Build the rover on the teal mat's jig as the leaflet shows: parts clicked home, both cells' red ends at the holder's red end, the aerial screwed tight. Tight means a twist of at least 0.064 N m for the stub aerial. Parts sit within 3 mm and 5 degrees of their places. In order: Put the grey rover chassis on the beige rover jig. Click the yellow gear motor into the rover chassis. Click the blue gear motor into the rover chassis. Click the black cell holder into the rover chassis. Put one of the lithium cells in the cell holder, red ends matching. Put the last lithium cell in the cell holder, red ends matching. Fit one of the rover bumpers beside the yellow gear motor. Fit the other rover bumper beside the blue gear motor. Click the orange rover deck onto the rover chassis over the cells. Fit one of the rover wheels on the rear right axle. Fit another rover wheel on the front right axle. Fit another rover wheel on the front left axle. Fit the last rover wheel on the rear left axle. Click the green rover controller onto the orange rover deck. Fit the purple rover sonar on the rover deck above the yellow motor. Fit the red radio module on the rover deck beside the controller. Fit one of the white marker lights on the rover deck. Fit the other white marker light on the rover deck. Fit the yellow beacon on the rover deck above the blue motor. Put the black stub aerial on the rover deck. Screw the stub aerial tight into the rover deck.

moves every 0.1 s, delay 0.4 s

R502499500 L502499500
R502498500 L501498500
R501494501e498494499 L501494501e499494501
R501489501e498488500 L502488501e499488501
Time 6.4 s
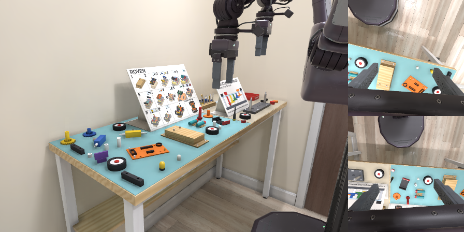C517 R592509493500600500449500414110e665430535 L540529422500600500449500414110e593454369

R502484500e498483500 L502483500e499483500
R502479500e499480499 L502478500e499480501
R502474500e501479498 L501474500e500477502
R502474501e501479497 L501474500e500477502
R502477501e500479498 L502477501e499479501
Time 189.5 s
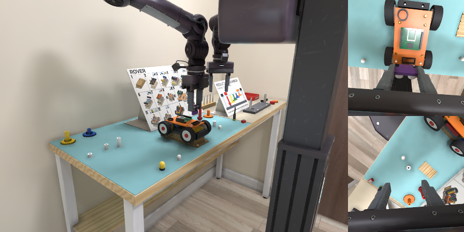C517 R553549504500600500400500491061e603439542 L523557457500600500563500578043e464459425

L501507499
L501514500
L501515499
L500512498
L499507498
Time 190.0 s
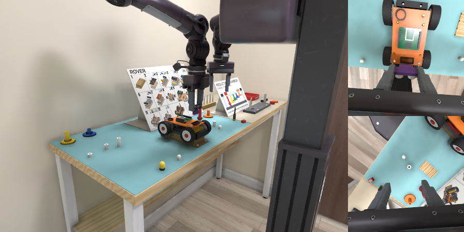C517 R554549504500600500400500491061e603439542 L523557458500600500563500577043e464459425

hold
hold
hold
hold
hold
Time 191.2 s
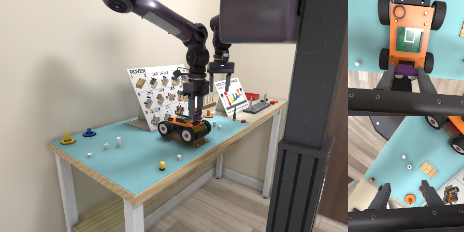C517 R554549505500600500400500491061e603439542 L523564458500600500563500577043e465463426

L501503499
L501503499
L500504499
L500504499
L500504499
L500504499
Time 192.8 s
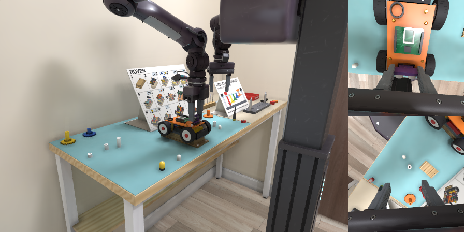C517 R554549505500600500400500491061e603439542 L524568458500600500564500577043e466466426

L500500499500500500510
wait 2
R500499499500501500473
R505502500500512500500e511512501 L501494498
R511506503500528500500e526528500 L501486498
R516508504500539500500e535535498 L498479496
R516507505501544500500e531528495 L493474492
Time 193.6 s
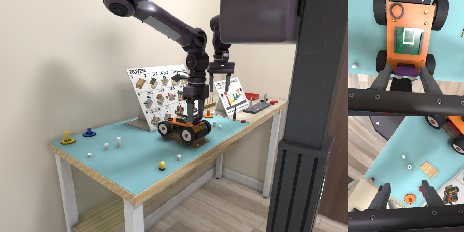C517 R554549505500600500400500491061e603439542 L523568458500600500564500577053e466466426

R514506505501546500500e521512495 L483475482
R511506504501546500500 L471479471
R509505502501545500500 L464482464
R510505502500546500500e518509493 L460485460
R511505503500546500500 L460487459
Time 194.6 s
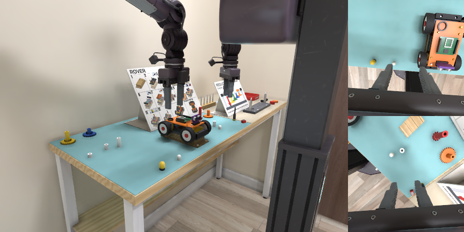C517 R566556510500600500485500599034e626455538 L501549436500600500564499577053e451451395

R510505503501546500500 L483506483e507503471
R509505503501546500500 L491511491e503505488
R510505503500545500500 L497509496
R510505504500546501500
R510505503500546501500
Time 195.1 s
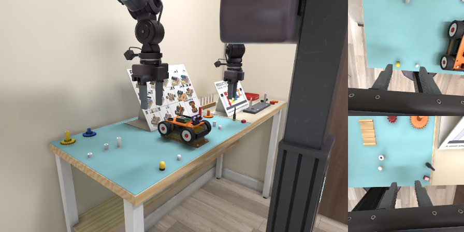C517 R571559512501600500567499575034e633456534 L484546420500600500564499577053e453447361

R509504503500546500500
R509505503500545500500
R509505503501546500500
R509505503501546500500
R509506502500545500500
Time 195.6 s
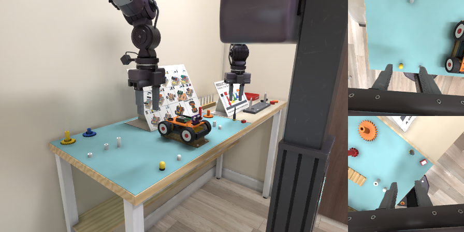C517 R576562514500600500600500496034e639456531 L483549419500600500564500577053e454449358

R510506502500545500500
R510506503500546500500
R510507503500546500500
R509507503500546500500
R510508503500546500500
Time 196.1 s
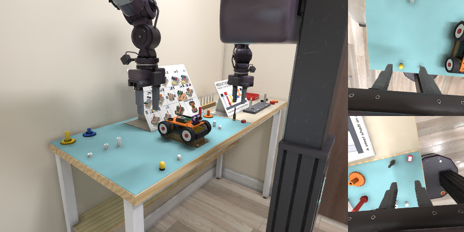C517 R581565516500600500561500421034e643456528 L483549419500600500564500577053e454449358

R510509503501546500500
R510511503501545500500
R509512503500545501500
R508514502500540501500
R506515501500532500500
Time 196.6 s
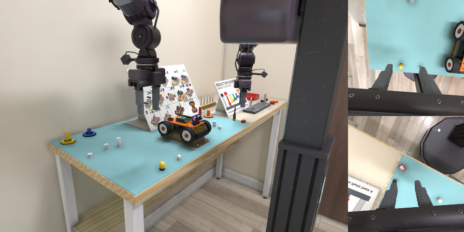C517 R586570518501600500478500402034e646455526 L483549419500600500564500577053e454449358

R503511500500519500500
R501504499500507500500
hold
hold
hold
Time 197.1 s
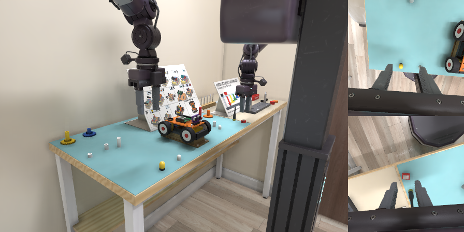C517 R590577520500600500419500441034e645456526 L483549419500600500564500577053e454449358

hold
R499499499
hold
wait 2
R501508499501505500495
R501516499501510500500
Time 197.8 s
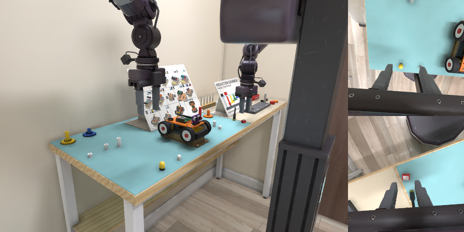C517 R590578520500600500417500444034e644456527 L483549419500600500564500577053e454449358

R501517499500507500500
R501514499500502500505
R501513499
R501512499
R500509499
R500506499500500500480
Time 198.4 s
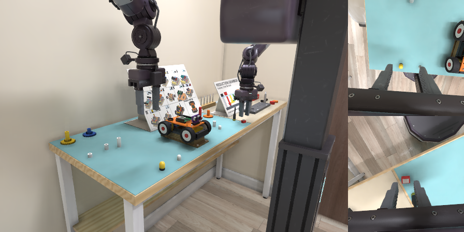C517 R590583520501600501413501451029e641458529 L483549419500600500564500577053e454449358

hold
hold
hold
hold
hold
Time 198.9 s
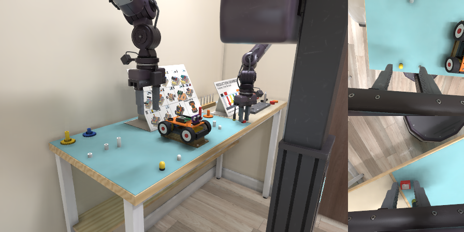C517 R590589520501600501413501451029e637461532 L483549419500600500564500577053e454449358

R500498499
R500491499
R500483499
R500474498500498500500
R497467496500495500500
R486464490500488500500
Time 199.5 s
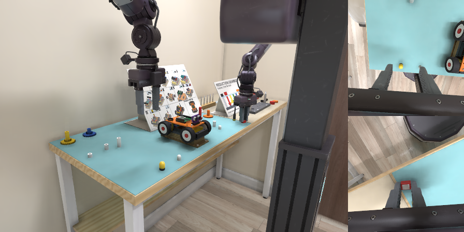C517 R590589520501600501413501451019e637461532 L483549419500600500564500577053e454449358

R474464482500480500500
R462471474500473499500
R452479469500467499500
R448485466500463500500e434518531
R447489465500461500500e422516527
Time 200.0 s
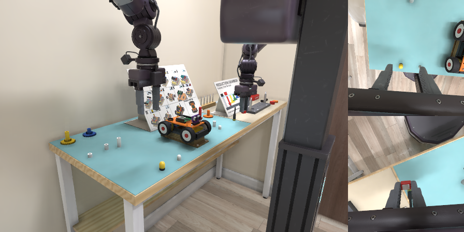C517 R586572517500600501420500440019e643456528 L483549419500600500564500577053e454449358

R448491465500459500500e417513519
R448491463500458500500
R448491464500459500500e416505499
R448491464500460500500e415493490
R448491464500462500500e418481482
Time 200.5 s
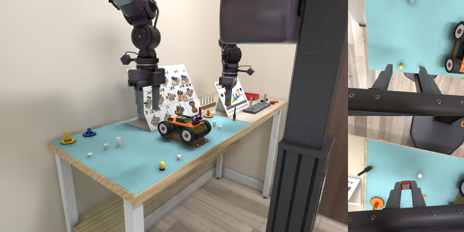C517 R562563502500600501467501406019e617463540 L482549419500600500564500577053e454449359

R449491465500464500500e427480474
R452493467500469500500
R457497470499476500500
R468506477499483501500 L502499500
R479515485500488501500
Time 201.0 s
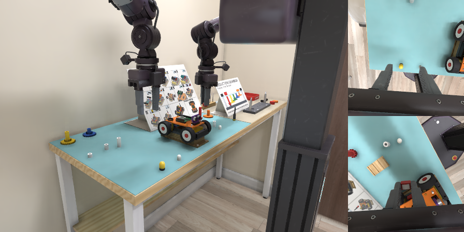C517 R530558481500600501548501413019e563460535 L482549419500600500564500577053e454449358

R490519494500494501500
R498517499
R502509501
R502502500
hold
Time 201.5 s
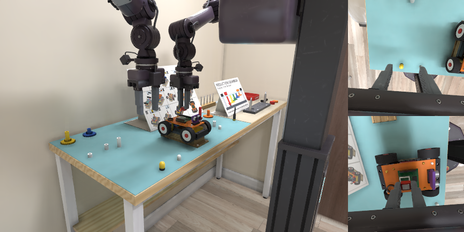C517 R511561468501600501576500435019e548462524 L482549418500600500564500577053e454449358

hold
hold
hold
R502500501
hold
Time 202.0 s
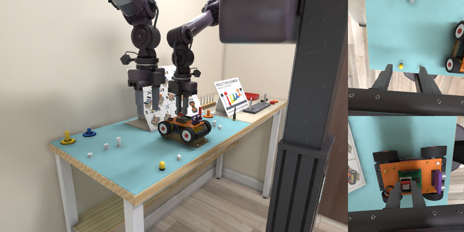C517 R511565468500600500577500436019e547464523 L482549418500600500564500577053e454449358

hold
R502499500
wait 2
R501500500
R501502500
R501503500
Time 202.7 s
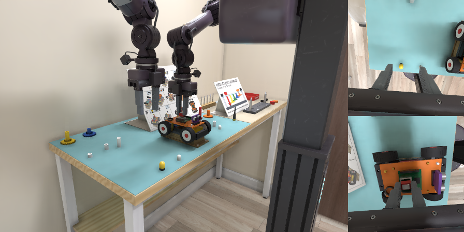C517 R511565468500600500577500436019e548465523 L482549418500600500564500577053e454449358

R502504500
R502504500
R501504500
R501504500
R502504500
R502503500
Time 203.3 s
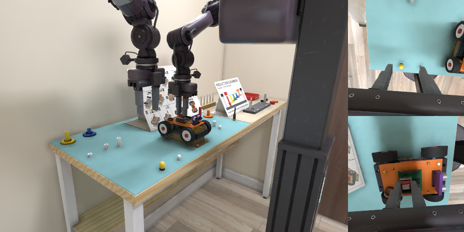C517 R511567468500600500577500436019e547465523 L482549418500600500564500577053e454449358

hold
hold
R501500500500500500500
hold
hold
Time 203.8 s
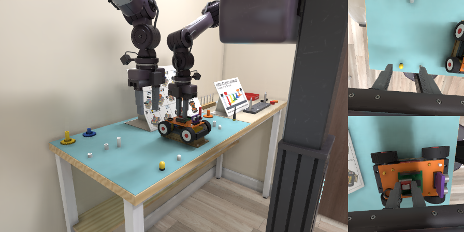C517 R511568468500600501577501436019e547466523 L483549418500600500564500577053e454449358

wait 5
R501499500500500500515
R501499500500500500508
hold
hold
hold
R502500500
R502499500
R502494500
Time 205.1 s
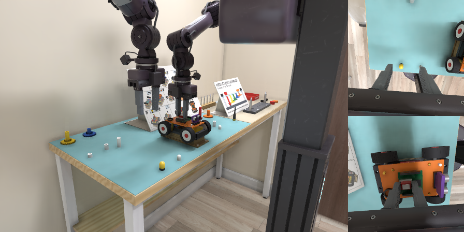C517 R510568468500600501577501436030e547466523 L482549418500600500564500577053e454449358

R503487501
R507481504500503500500
R514480507500507500500
R527489515500513500500
R539500523499520500500
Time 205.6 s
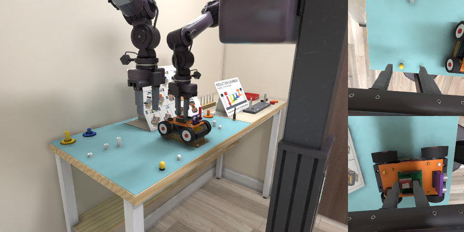C517 R511566468500600501577500436027e547466523 L482549418500600500564500577053e454449358

R547508527499527500500e544503526
R549511529500531500500
R549512528500533500500
R548513527500533500500
R543515524500529500500
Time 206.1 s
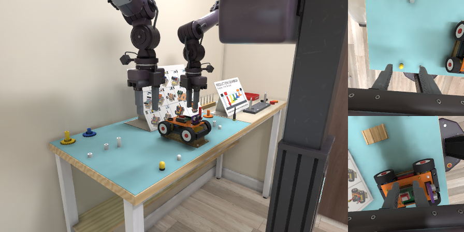C517 R524561476500600500558500419027e558463532 L482549418500600500564500577053e454449358

R537516521500523500500
R529518517500517500500
R521518512500512500500e524501500
R512517507501507500500
R505513502501504500500
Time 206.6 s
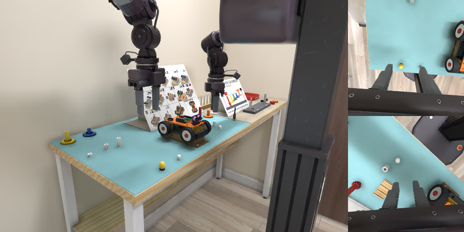C517 R549569491500600500504500400027e589466542 L483549418500600500564500577053e454449358

R502507500
hold
hold
R501501499500500500497
R500508500499500500507
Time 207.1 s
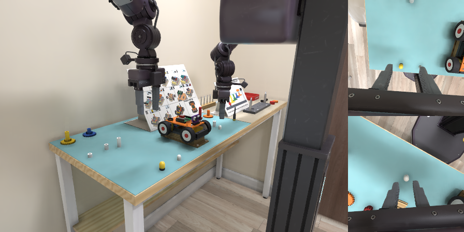C517 R557578496500600501486501401027e601468542 L483549419500600500564500577053e454449358

R500515500
R501517499
R500516499
R500515500
R501515500
R501511499
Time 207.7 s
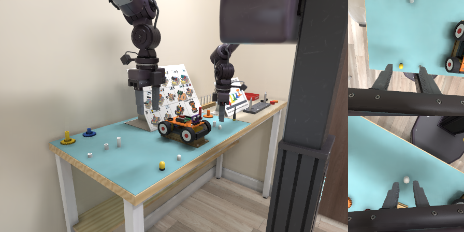C517 R557581496500600500486500401026e600470541 L483549418500600500564500577053e454449358

R501506499500500500482
hold
hold
hold
R501500500
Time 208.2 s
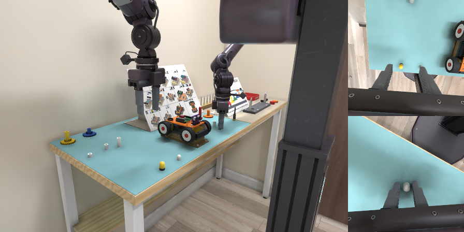C517 R557590496500600500486500401024e598474540 L483549419500600500564500577053e454449358

hold
R501499500
R501492500
R500484499
R500477499500499500500e502488503
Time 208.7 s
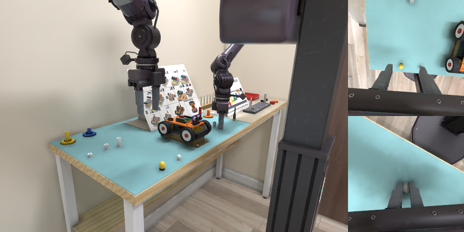C517 R557590496500600500486500401013e598475540 L483549418500600500564500577053e454449358

R500471497500496500500e501484504
R495465492500490500500
R488462484500484500500
R479464473501476500500
R471468464501470500500e439492495
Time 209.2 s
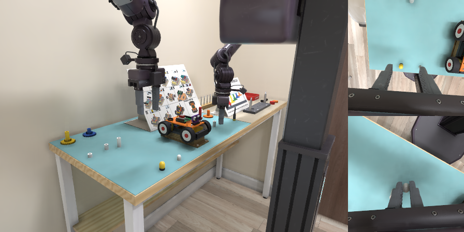C517 R556582496500600500488500401013e599472541 L483549419500600500564500577053e454449358

R467475459500468499500
R466481457500469499500
R468486459500474500500e437492475
R473493464500480500500e445487473
R482506476500487500500e465496479
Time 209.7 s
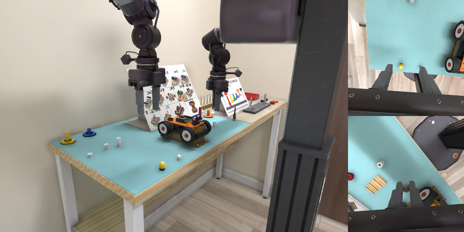C517 R546564483500600500529500404013e584465541 L483549419500600500564500577053e454449358

R491518487500493501500
R498521495499497501500
R501516500
R501509501
hold
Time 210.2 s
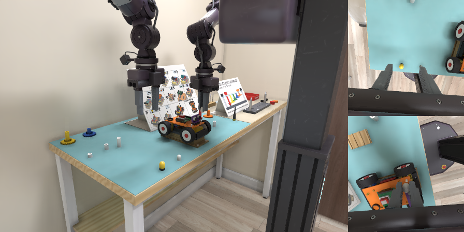C517 R531562464501600501563500423013e553462529 L482549418500600500564500577053e454449358

hold
hold
hold
R501501500
R501502500
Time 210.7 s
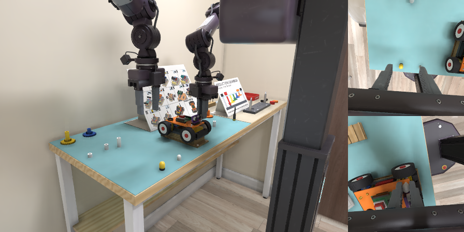C517 R530568464500600500565500424013e552467527 L482549418500600500564500577053e454449358

R501503500
R501504500
R502505500
R502505500
R502505500
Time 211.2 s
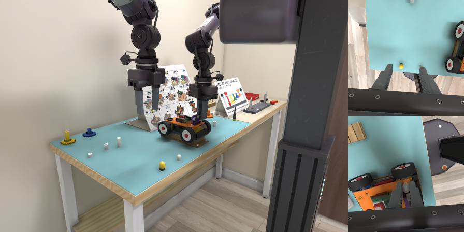C517 R530568464500600500565500424013e552467527 L482549418500600500564500577053e454449358

R502506500
R502507500
R502508500
hold
hold
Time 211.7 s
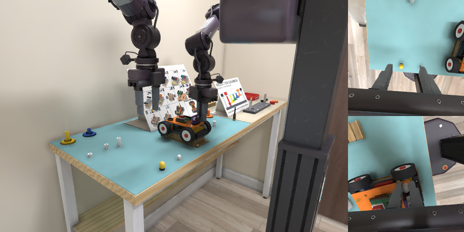C517 R530570464500600500565500424013e552468526 L482549418500600500564500577053e454449358

R501500500500500500500
hold
hold
hold
hold
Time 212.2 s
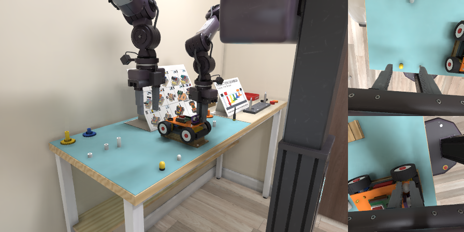C517 R530571464500600500565500424013e552469526 L483549418500600500564500577053e454449358

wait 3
R501499500500500500515
R501499500500500500508
hold
hold
R502499500 L503501500500499500475
R502494500 L510506501500497500500
R502486501 L518514502500493500500
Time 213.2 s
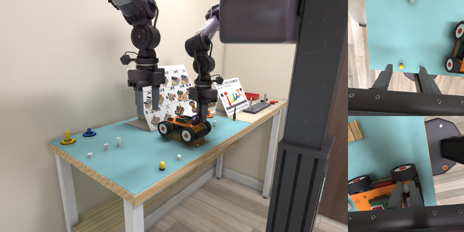C517 R530571464500600500565500424017e552469526 L482549418500600500564500577053e454449358

R503477502 L526522502500487500500e494519521
R505470506 L532527503500482500500e494528525
R512469519 L536532503500477500500
R520472533 L536535503501475501500
R527476545 L529533503500479501500
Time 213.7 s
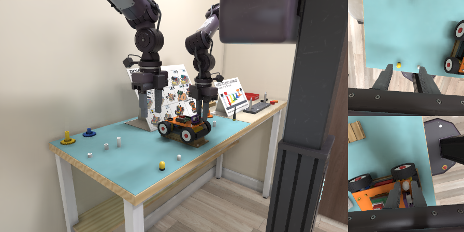C517 R530568464500600500565500424021e553467527 L486552419500600500560500580045e453450362

R531479550e566475528 L522529502500484500500
R531481549 L513523501501490500500
R527483544 L505517499501495500500
R523489537 L501509498
R519496530
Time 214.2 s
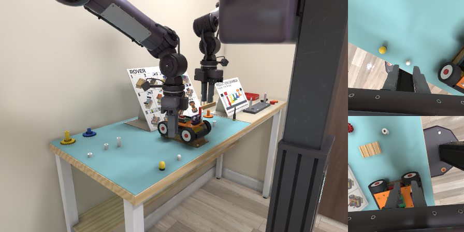C517 R538553477500600500565500424021e569456538 L503570420500600500524500597028e452468378

R512505520
R506510511
R502507504
hold
L501499499
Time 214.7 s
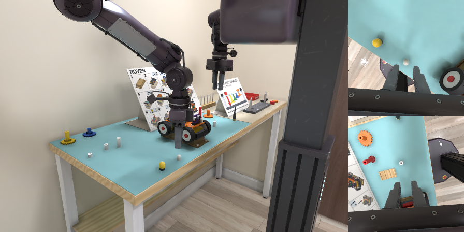C517 R552546500499600499565500424021e605449543 L506578420500600501514499599028e453473380

hold
hold
hold
hold
R500500498
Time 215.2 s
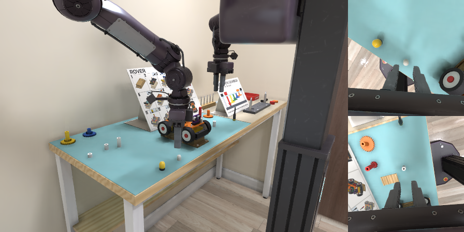C517 R553549503500600500565500424021e608451543 L506578421500600501514499599028e453473379

hold
hold
R500499499 L501501499500500500496
L501508499
L500515499
L500517500500500500506
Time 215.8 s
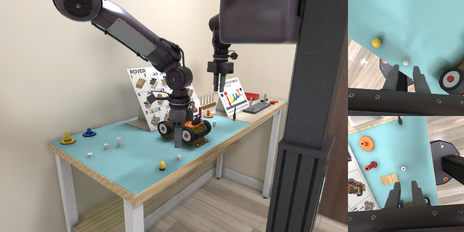C517 R553549503500600500565500424021e608451543 L506578421500600501514499599028e453473380

L501516500
L501516499
L501515499
L500511499
L500506499500500500482
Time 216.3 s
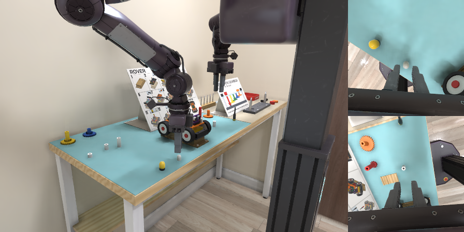C517 R553549503500600500565500424021e608451543 L506583421500600500514500599024e454476380

L500502499
hold
hold
hold
hold
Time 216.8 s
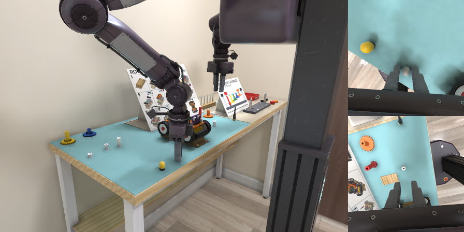C517 R553549503500600500565500424021e608451543 L506590421500600500514500599024e455480381

L500498499
L500491499
L501482500500499500500
L501473501500495500500
L502466503500490500500
L506460511500477500500
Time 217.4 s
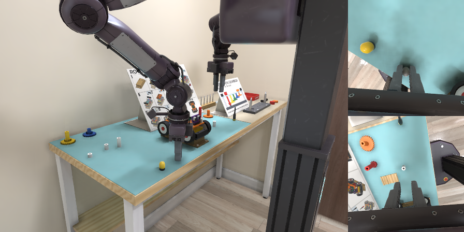C517 R553549503500600500565500424021e608451543 L506590421500600500514500599013e455480381

L510458521499464500500
L513464530499457500500
L516472537499455500500e504495551
L519479542499456500500e506481564
L519484544500458500500e512471566
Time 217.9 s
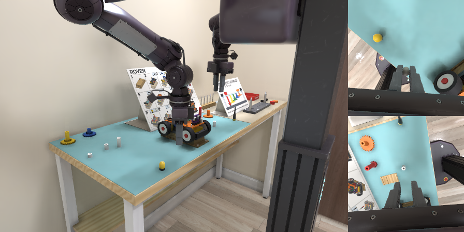C517 R553549503500600500565500424021e608451543 L507574423501600501495499600013e453475380

L516498535500468500500e514477551
L511512522500480500500e513492532
L506518510501490500500e508505514
L501518502
L500512498
